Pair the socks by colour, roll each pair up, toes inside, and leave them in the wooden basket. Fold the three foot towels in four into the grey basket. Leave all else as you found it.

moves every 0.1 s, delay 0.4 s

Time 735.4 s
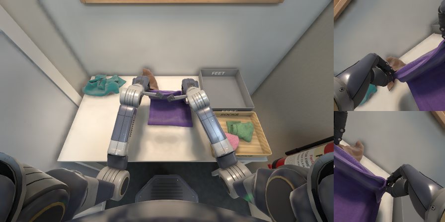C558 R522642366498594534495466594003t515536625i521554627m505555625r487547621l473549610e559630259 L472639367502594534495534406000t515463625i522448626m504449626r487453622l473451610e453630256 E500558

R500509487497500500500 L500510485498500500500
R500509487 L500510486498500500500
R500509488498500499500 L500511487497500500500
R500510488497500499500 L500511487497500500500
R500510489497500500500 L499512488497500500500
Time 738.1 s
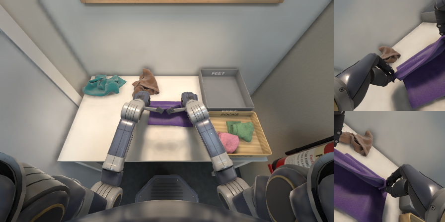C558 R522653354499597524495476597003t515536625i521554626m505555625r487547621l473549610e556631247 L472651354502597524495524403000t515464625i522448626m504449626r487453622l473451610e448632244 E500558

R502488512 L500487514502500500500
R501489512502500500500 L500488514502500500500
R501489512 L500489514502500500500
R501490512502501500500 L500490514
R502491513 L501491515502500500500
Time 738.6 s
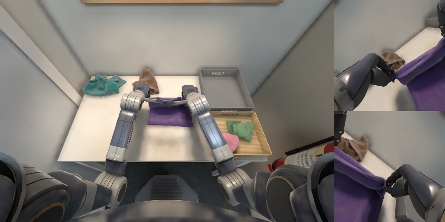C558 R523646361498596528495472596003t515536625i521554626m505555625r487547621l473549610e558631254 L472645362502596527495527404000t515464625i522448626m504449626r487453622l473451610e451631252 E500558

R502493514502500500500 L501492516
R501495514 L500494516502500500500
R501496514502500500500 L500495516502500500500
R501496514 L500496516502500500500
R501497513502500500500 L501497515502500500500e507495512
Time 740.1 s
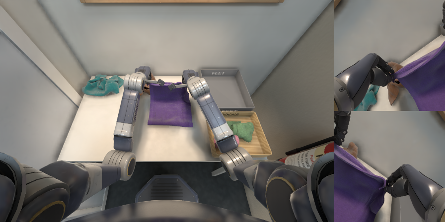C558 R524639380498594534495466594003t515536625i521554627m505555625r487547621l473549610e561625271 L473637383502594534495534406000t515463625i522448626m504449626r487453622l473451610e458625269 E500558

R500502492 L499503490
R500503489 L499504487499500500500
R501505487499500499500 L500505485
R501506486498500499500 L500506484499500500500
R501507485 L500507484499500500500
R501507485499500500500 L500507484499500500500
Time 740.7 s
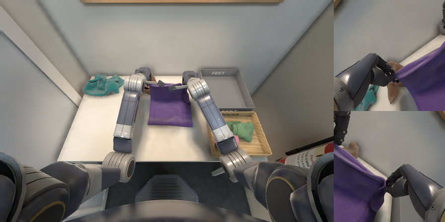C558 R524640378498594534495466594003t515536625i521554627m505555625r487547621l473549610e561626269 L473638381502594534495534406000t515463625i522448626m504449626r487453622l473451610e457626267 E500558

R501507486498500500500 L500507484498500500500
R501507486 L500508484498500500500
R501507487498500500500 L500508485498500500500
R501508487 L500509484498500501500
R501507487498500499500 L500508484498500501500
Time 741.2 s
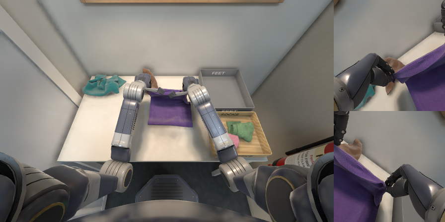C558 R524643371498595532495468595003t515536625i521554627m505555625r487547621l473549610e560629262 L474642373502595532495532405000t515463625i522448626m504449626r487453622l473451610e455629261 E500558

R501508486498500499500 L500509484498500500500
R500509487498500500500 L500509485498500500500
R500509487498500500500 L500510486497500500500
R501509487497500500500 L500510486497500500500
R501509488 L500510486498500500500
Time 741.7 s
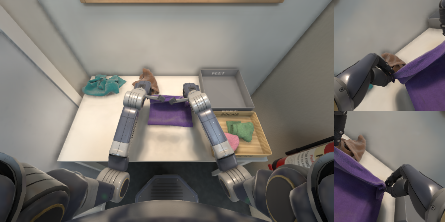C558 R524647364498596529495471596003t515536625i521554626m505555625r487547621l473549610e558630256 L474646366502596528495528404000t515464625i522448626m504449626r487453622l473451610e453630254 E500558

R501509488498500499500 L500511486498500501500
R501509488497500499500 L501511487498500501500
R501510489 L501512488497500500500
R501511489498500500500 L500512488497500500500
R501510489497500500500 L500512488498500500500
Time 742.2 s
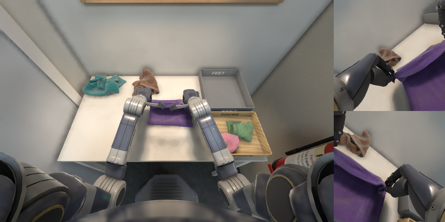C558 R525653357498597525495475597003t515536625i521554626m505555625r487547621l473549610e557631249 L474652358502597524495524403000t515464625i522448626m504449626r487453622l473451610e451631248 E500558

R501509490 L500512489498500500500
R501508491498501499500 L500510491
R501506493 L500508493498500500500
R500504495499500500500 L500505495
L500502498
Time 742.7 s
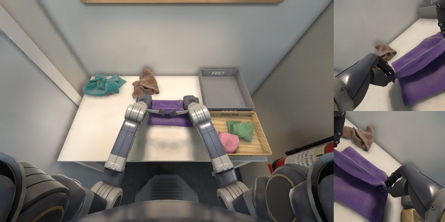C558 R525659351498598520495480598003t515536625i521554626m505555625r487547621l473549610e555632244 L475659351501598520495520402000t515464625i522448626m504449626r487453622l473451610e448632243 E500558

hold
hold
hold
R500499497498500500500 L500499497498500501500
R501499494495500499500 L500499494495501501500
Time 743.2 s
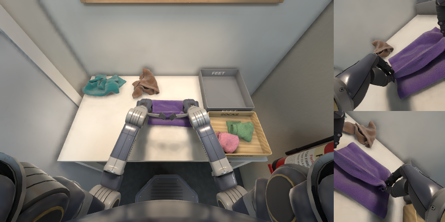C558 R525662348499598518495482598003t515536625i521554626m505555625r487547621l473549610e554632241 L475663348501599517495517402000t515464625i522449626m504449626r487453622l473451610e447632241 E500558

R501499491492500499500 L500499492492501500500
R501500490489500500500 L500499491490500500500
R500500490488500500500 L501499491488500501500
R501500491487500499500 L501500492487500501500
R501500492487500499500 L500500493487500501500
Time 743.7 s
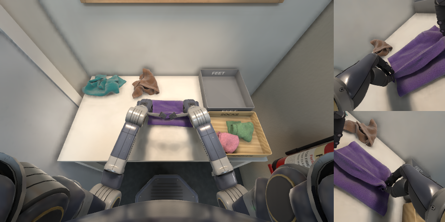C558 R525662346499599513495487599003t515536625i521554626m505555625r487547621l473549610e555632242 L475663347501599512494512401000t515464625i522449626m504449626r487453622l473451610e448632242 E500558

R501500493487500499500 L500500494487500501500
R500500494487500499500 L500500496487500501500
R500500496487500499500 L500500497487500501500
R500501498487500499500 L500500498487500501500
R501502499488500499500 L500501499489500501500
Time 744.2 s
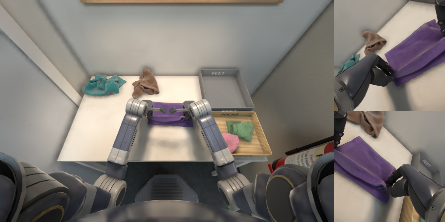C558 R525662341500599490495510599003t515536625i521553626m505555625r487547621l473549610e557631250 L475663342500599489494489401000t515464625i522449626m504449625r487453622l473451610e451631249 E500558

R500503500496500500500 L499503500496500500500
R500504500504500500500 L499505500504500500500
R500506499507500500500 L499507500507500500500
R500508501507500500500 L500508501507500500500
R500508502505500500500 L500507502506500499500
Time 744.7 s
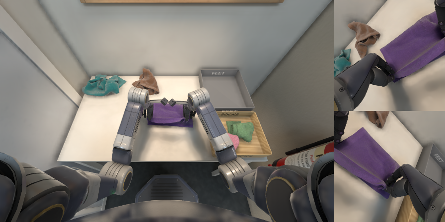C558 R526663339502595468495532595002t515536625i521553626m505555625r487547621l473549610e559629262 L475663340498594467495467406000t515464625i522449626m504449625r487453622l473451610e455629260 E500558

R500507502504500500500 L500506502505500499500
R501504501
hold
L499500499
hold
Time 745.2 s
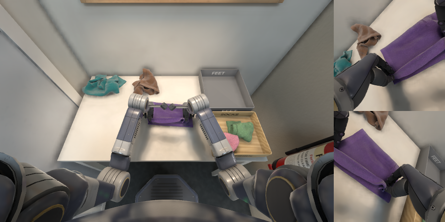C558 R525667341501598478495522597002t515537625i521553626m505555625r487547621l473549610e558630258 L476667342499597478495478403000t515464625i522449626m504449625r487453622l473451610e454630256 E500558

Rl499500500 Lm500504498
Rt502511496i499495498m500502500r500507501l499505500 Lt501489496i498505498m500498499r500493501l498495501
R501500499501500500500t501495499i500510500m499512501r499516501l497517501 L500499499501500500500t500504499i499486502m500485501r499484501l497482501
R501500498502500500500t500484500i500518500m500513500r499526501l500524500 L500499499502500500500t500515499i500480500m500480500r500476500l499475500
R501500498502500500500t501481500i500519499m500514500r500517500l501520499 L500499499502500500500t500519500i499481499m500485499r501483500l501483499
R500499498502500500500i500517498m500510500r501509499 L501499499502500500500t500513500i499487498m500489499r501492499
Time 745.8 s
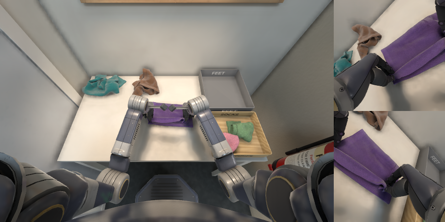C558 R525667341501598479495521598002t515537625i521553626m505555625r487547622l472549610e558630256 L475668342500598479495479402000t515464625i522449626m504449625r487452622l473451610e453630254 E500558

R500498498503500500500t500495500i500507499m500506500r501505499l501505499 L501499499503500500500t500505500r500495499l501495499
R500498497i500501500 L500499499503500500500i500498500r500496499
R500498497502500500500 L500499499502500500500
R500498499502500500500i500498500 L500499499502500500500
R500499499
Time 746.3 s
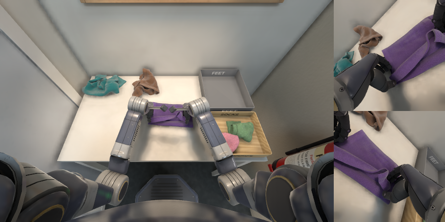C558 R526667340501598483495517598040t515519624i521576625m504573625r487572622l472575609e558631254 L475668342499598482495482402038t515480624i521426625m504427625r488429622l472427610e453631253 E500558

R500500499501500500500
hold
hold
hold
hold
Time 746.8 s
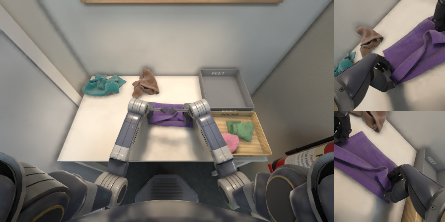C558 R526667340501599486495514599041t515519625i521575625m504575625r487575622l473577609e557631252 L475668342499599486495486401040t515481624i521426625m504425625r487425621l472423609e452631251 E500558

R501496498502500500500 L499496499502500500500
R502492498504500501500 L498492498505500500500
R503488497506500501500 L497489497507500499500
R503486496508500500500 L496486496508500499500
R504485496509499500500 L494484496509501499500
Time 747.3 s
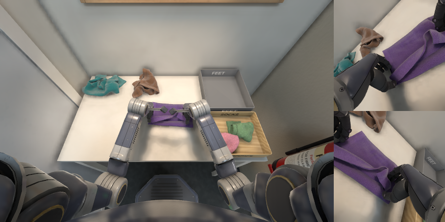C558 R526667340501599486495514599041t515519625i521575625m504575625r487575622l473577609e557631251 L475668342499599486495486401040t515481624i521426625m504425625r487425621l472423609e452631251 E500558

R505484496509498501500 L494483496509501500500
R506484496509497501500 L493484495509501500500
R507485495508496500500 L493484494508502499500
R506486494508496500500 L492485494507501499500
R506487494507497501500 L492487495506501500500
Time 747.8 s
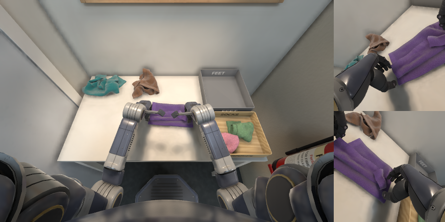C558 R528660339500600500494500600041t515519625i521575625m504575625r487575622l473577609e555632244 L473661342501600500494500400040t515481624i521426625m504425625r487425621l472423609e449632245 E500558

R505490494505498501500 L493490496505501500500
R504493496504498500500 L495493496504501499500
R503496498 L498496497
L499498499501500500500
hold
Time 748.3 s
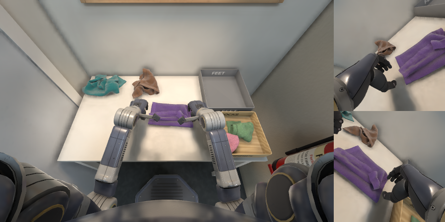C558 R531652338498599515488485598041t515519625i521575625m504575625r487575622l473577609e551631233 L469653340501599514492514401040t515481624i521426625m504425625r487425621l472423609e445631237 E500558

hold
R499502496502500500500 L502502496502500500500
R499505492505501501500 L503505493505500500500
R499507488507502501500e484491470 L504508490507500499500
R499509485509502501500 L506509487509500499500
